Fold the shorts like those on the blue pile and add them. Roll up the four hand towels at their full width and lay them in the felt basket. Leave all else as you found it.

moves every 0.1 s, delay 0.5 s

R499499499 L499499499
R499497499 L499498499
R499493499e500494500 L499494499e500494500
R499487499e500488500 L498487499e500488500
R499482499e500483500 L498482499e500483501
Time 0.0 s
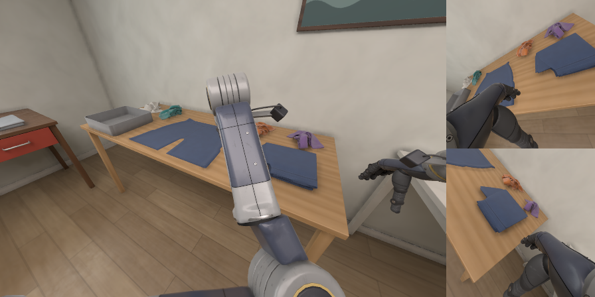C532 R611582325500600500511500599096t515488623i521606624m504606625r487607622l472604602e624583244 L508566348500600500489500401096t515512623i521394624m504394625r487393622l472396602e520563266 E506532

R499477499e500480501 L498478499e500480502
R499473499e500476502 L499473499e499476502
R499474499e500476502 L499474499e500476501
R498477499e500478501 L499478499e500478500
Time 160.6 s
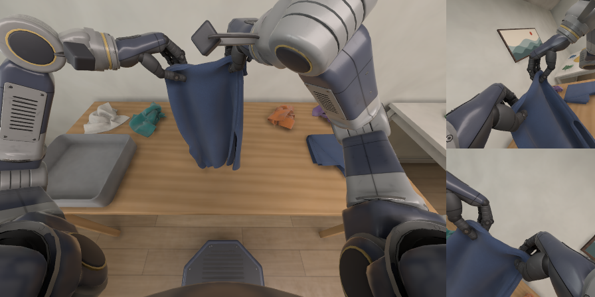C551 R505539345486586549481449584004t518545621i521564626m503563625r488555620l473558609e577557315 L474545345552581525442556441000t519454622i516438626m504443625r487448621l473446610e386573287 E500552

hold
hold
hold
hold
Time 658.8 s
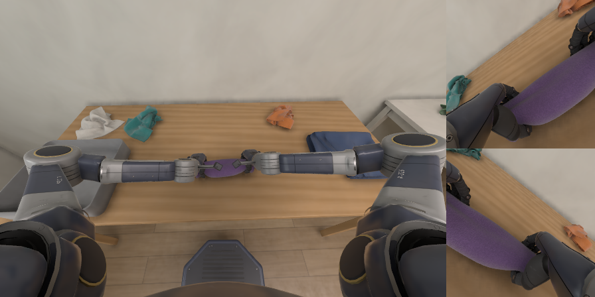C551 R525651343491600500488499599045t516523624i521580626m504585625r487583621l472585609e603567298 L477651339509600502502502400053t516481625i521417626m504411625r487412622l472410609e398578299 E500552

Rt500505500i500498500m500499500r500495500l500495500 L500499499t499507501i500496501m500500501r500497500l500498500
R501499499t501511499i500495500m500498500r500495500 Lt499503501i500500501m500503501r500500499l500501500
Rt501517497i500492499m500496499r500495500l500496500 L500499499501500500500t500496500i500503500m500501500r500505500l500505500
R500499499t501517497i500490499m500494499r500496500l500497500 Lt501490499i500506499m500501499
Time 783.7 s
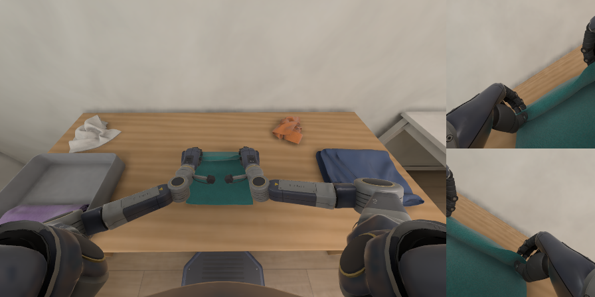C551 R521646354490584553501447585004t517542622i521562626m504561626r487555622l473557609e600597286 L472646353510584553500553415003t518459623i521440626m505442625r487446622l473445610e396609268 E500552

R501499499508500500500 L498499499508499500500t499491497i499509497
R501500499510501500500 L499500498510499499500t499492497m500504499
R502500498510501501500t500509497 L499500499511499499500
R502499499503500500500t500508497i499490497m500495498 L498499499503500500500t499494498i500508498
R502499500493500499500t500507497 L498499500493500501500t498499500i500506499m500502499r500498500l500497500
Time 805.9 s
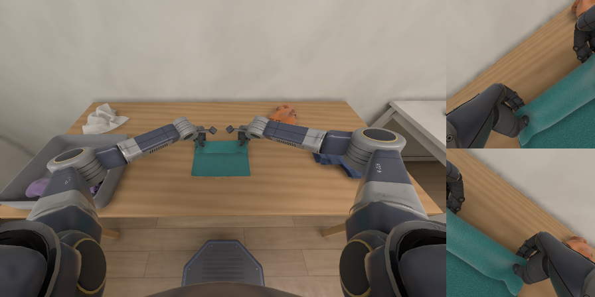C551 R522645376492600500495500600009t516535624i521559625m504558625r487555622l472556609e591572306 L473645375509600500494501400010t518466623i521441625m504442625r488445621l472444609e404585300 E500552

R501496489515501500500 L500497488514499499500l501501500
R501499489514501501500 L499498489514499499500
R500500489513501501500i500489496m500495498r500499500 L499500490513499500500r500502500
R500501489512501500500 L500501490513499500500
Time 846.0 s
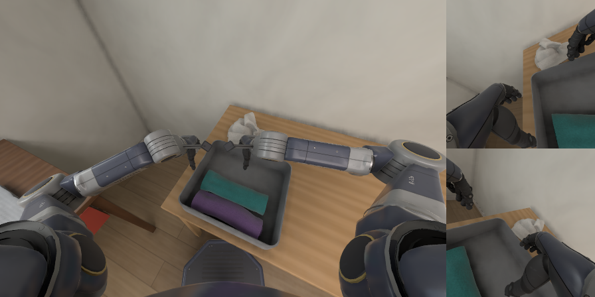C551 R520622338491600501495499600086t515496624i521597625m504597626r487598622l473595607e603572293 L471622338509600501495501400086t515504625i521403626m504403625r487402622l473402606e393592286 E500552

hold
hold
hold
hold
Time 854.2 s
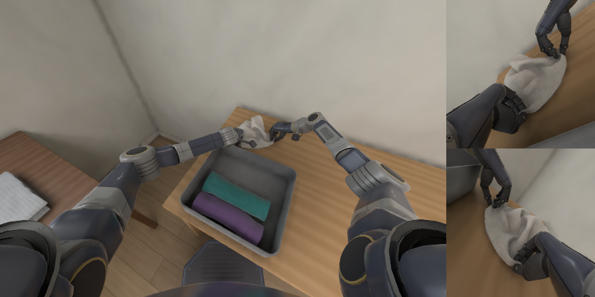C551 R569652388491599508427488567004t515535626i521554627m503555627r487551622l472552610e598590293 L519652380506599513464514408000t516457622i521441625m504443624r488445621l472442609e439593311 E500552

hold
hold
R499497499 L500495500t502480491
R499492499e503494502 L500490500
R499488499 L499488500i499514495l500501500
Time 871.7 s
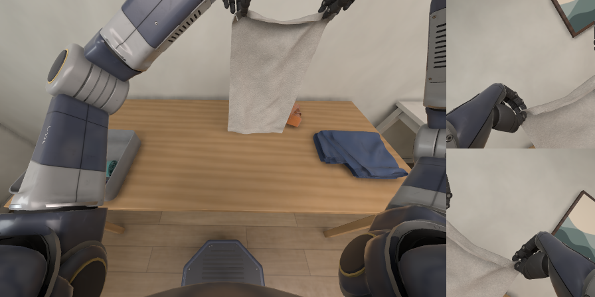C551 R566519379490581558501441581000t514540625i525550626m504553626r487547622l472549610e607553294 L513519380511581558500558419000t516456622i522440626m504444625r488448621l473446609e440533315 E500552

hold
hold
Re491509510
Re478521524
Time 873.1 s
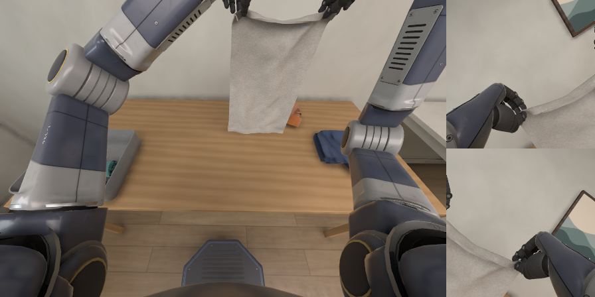C551 R566519379490580559502441581000t513540625i525550626m504553626r487547622l472549610e586567310 L513519380511581558500558419000t516456622i522440626m504444625r488448621l473446609e440534315 E500552

Re455488504
Re456486501
Re456482498
R499498498e457479496
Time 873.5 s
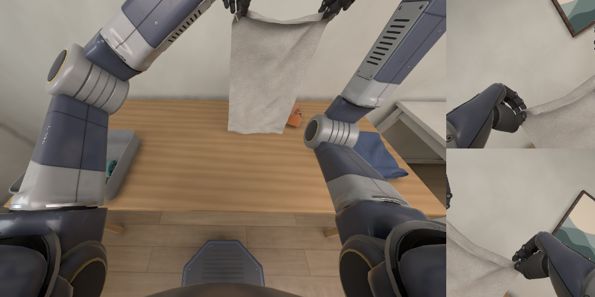C551 R566519379490581558502441581000t513540625i525550626m504553626r487547622l472549610e567569317 L513519380511581558500558419000t516456622i522440626m504444625r488448621l473446609e440533315 E500552

Re459477492
Re462472489
Re464470486
Re467468483
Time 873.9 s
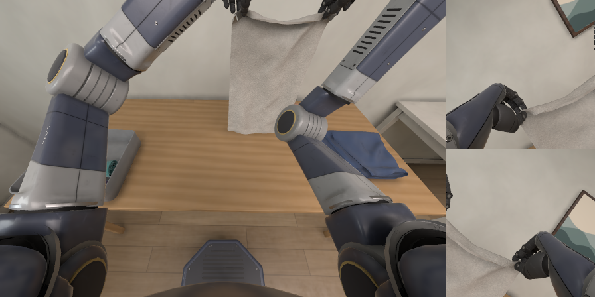C551 R566519379490581558502441581000t513540625i525550626m504553626r487547622l472549610e547564319 L513519380511581558500559419000t516456622i522440626m504444625r488448621l473446609e440533315 E500552

Re471465480
R497500496e479474483 L498500496
R495500492e487490490 L495500492
R492501486 L491501487
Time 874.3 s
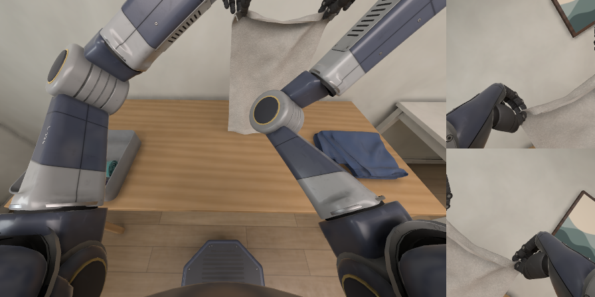C551 R566519379490580558502441581000t513540625i525550626m504553626r487547622l472549610e529553315 L513519380511581558500559419000t516456622i522440626m504444625r488448621l473446609e440533315 E500552

R488502480 L488503481
R484503474 L483504475
R480504469 L479504469
R477505465e477508485 L477505466e475503495
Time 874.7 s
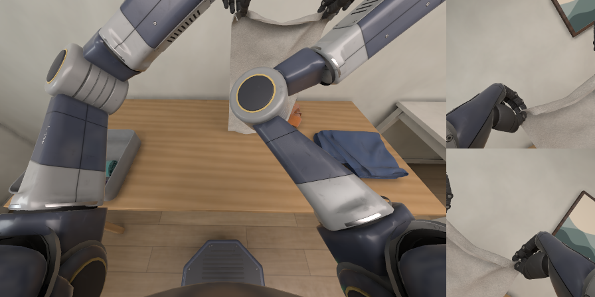C551 R566519379490581558502441581000t513540625i525550626m504553626r487547622l472549610e516539308 L512519379511581558500558419000t516456622i522440626m504444625r488448621l473446609e440533315 E500552

R476505463e477508483 L476506464e475502494
R476505462e478510483 L476505463e476504494
R476506462e479512482 L476506462499501501500e478505494
R476506462499500500500e480513481 L476506462e479505494
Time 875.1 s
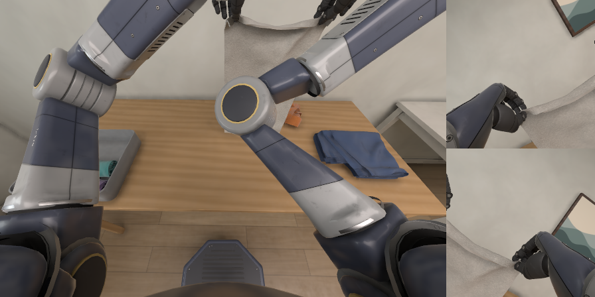C551 R560521369491580559502441581000t513540625i525550626m504553626r487547622l472549610e510541304 L506521370511580558500559419000t516456622i522440626m504444625r488448621l473446609e433535315 E500552

R477506462e481513481 L476506463e481505494
R477505463e480510476 L477506464e481503493
R478505465e479507471 L478506465e480499490
R481505469499501500500e482507472 L481505469e487502494
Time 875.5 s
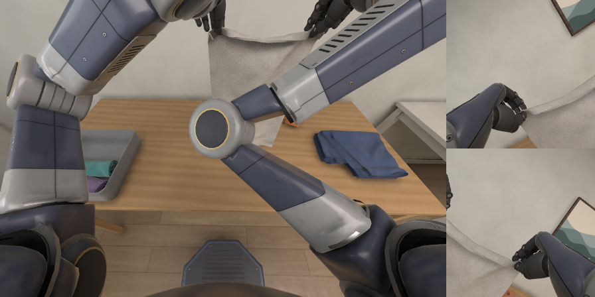C551 R549523354491580559502441581000t513540625i525550626m504553626r487547622l472549610e500545297 L496523355511580559500559419000t516456622i522440626m504444625r488448621l473446609e423536313 E500552

R485504474e485506475 L484503474e493505498
R489502481e488503477 L489503481e495504499
R493502486e491501481 L493502487e495500497
R497501491e495500488 L497501492500501500500e494501497
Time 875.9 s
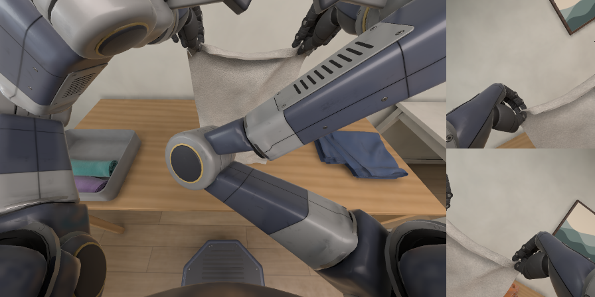C551 R539526338491580559502441581000t513540625i525550626m504553626r487547622l472549610e491550287 L485527339511580559499559419000t516456622i522440626m504444625r488448621l473446609e414538309 E500552

R499500496 L500500496
hold
hold
hold
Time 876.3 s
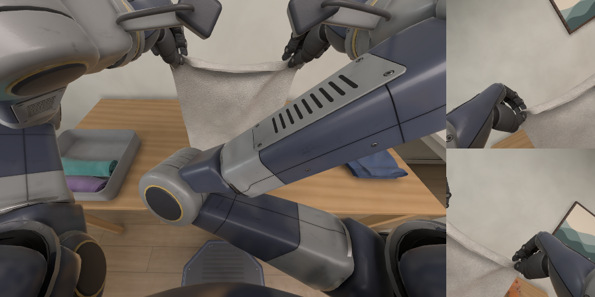C551 R532528328492581559503441581000t513540625i525550626m504553626r487547622l472549610e484553276 L478528330511580558499559419000t516456622i522440626m504444625r488448621l473446609e410539308 E500552

hold
R502499498
R503500499 L503499498
L504499498
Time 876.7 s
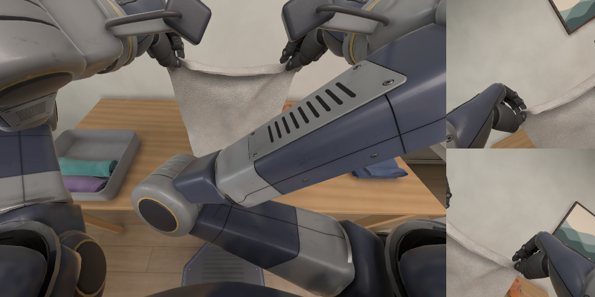C551 R531528327492581558503442581000t513540625i525550626m504553626r487547622l472549610e482553273 L477529328512580558499559419000t516456622i522440626m504444625r488448621l473446609e409539307 E500552

R503500499 L503499499
hold
hold
hold
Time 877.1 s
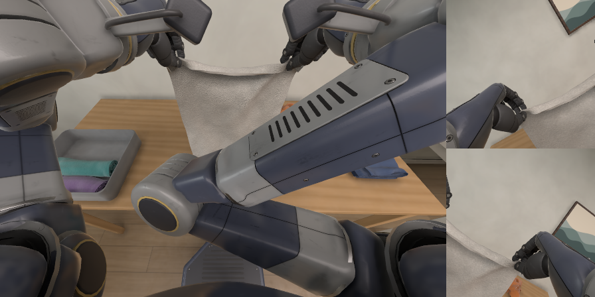C551 R531528327492581558503442581000t513540625i525550626m504553626r487547622l472549610e482553273 L477529328512580558499559419000t516456622i522440626m504444625r488448621l473446609e409539307 E500552

hold
hold
hold
hold
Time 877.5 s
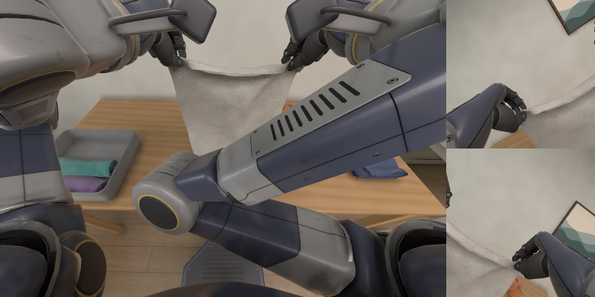C551 R532529327492581558503442581000t513540625i525550626m504553626r487547622l472549610e482552273 L478529328512580558499559419000t516456622i522440626m504444625r488448621l473446609e409538307 E500552

hold
hold
hold
hold
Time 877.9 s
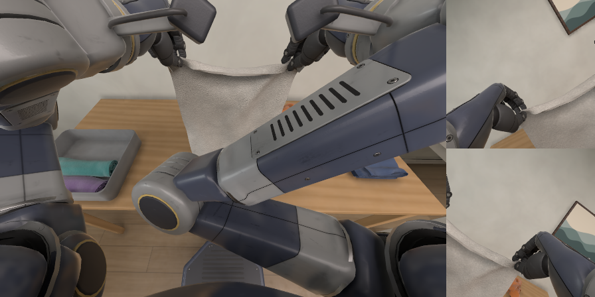C551 R532529327492581558503442581000t513540625i525550626m504553626r487547622l472549610e482552273 L478529328512580558499559419000t516456622i522440626m504444625r488448621l473446609e410538307 E500552

hold
hold
hold
hold
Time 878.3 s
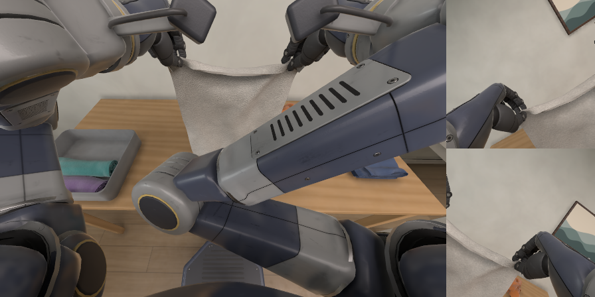C551 R532529327492581558503442581000t513540625i525550626m504553626r487547622l472549610e482552273 L478529328512580558499559419000t516456622i522440626m504444625r488448621l473446609e410538307 E500552

hold
hold
hold
hold
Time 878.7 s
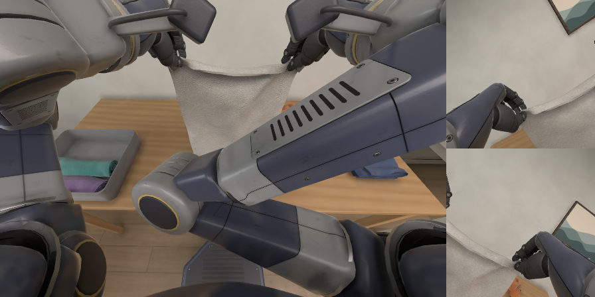C551 R532529327492581558503442581000t513540625i525550626m504553626r487547622l472549610e482552273 L478529328512580558499559419000t516456622i522440626m504444625r488448621l473446609e410538307 E500552

hold
hold
hold
hold
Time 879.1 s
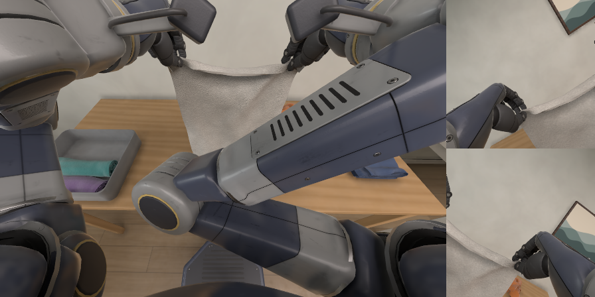C551 R532529327492581558503442581000t513540625i525550626m504553626r487547622l472549610e482552273 L478529328512580558499559419000t516456622i522440626m504444625r488448621l473446609e410538307 E500552

hold
hold
hold
hold
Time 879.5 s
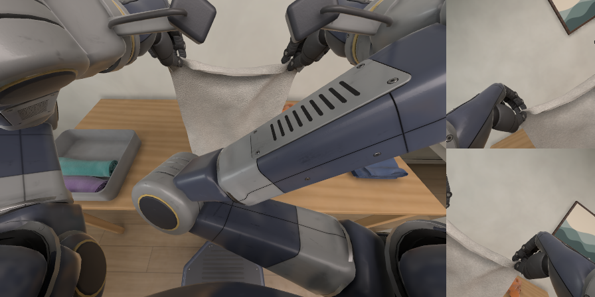C551 R532529327492581558503442581000t513540625i525550626m504553626r487547622l472549610e482552273 L478529328512580558499559419000t516456622i522440626m504444625r488448621l473446609e410538307 E500552

hold
hold
hold
hold
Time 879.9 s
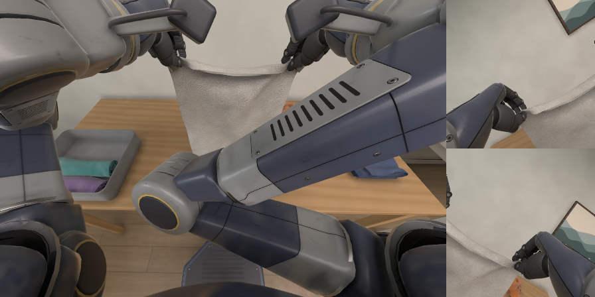C551 R532529327492581558503442581000t513540625i525550626m504553626r487547622l472549610e482552273 L478529328512580558499559419000t516456622i522440626m504444625r488448621l473446609e410538307 E500552

R501508498e496504491 L501508498
R501517497e493508482 L501517497e493505496
R500521497e494513485 L501520496e491505495
R500520498e497516492 L501519497e490504494
R501515505 L501515505e490505493
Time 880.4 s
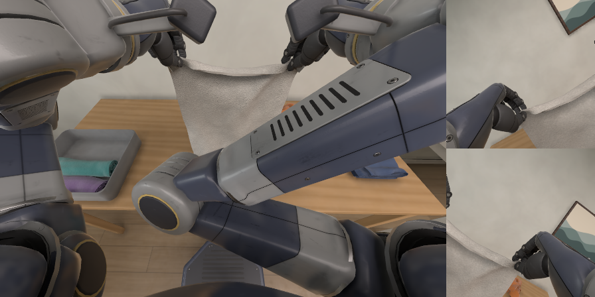C551 R532529327492581558503442581000t513540625i525550626m504553626r487547622l472549610e482552273 L478529328512580558499559419000t516456622i522440626m504444625r488448621l473446609e410538307 E500552

R502510512 L501511512e489506493
R502508515 L501508515e490505493
R502508515 L502508515e491503493
R501508514 L502508515e492504494
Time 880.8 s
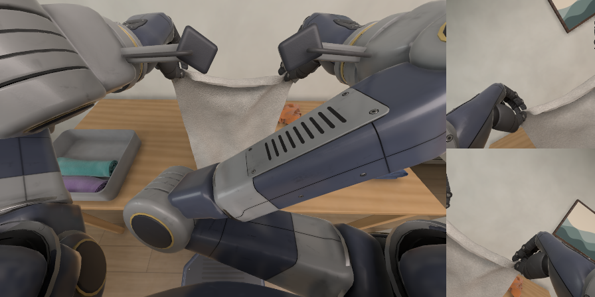C551 R532535327491581558503442581000t513540625i525550626m504553626r487547622l472549610e480556268 L478535328512580558499559419000t516456622i522440626m504444625r488448621l473446609e407540306 E500552

R501508514 L501508515500500500500
R502508515 L501508515
R502509516 L502508515
R502511517e505515509 L502510516
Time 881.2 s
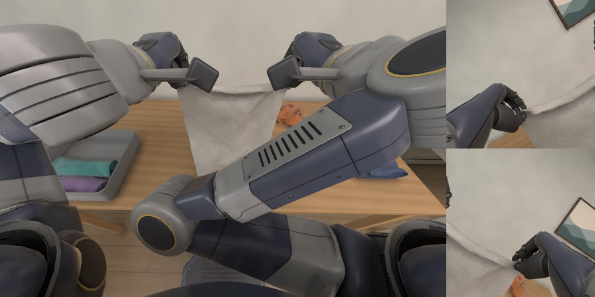C551 R532540331492581558503442581000t513540625i525550626m504553626r487547622l472549610e480561268 L478540332512581558499559419000t516456622i522440626m504444625r488448621l473446609e402542303 E500552

R501513517e506519509 L501513518
R501514517e505517506 L501514518
R501515517e505513504 L501514517
R502515517e504512503 L501514516e500518502
